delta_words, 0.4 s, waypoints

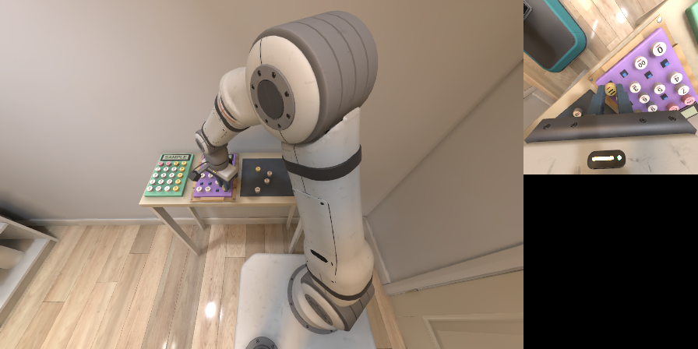R -136 566 391, -1 100 1, -82 -1 57, 19. Camera 628, 0 79 62, 100 0 0

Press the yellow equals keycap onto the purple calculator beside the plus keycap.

R right 1 down 12 tipaway 0 close 10
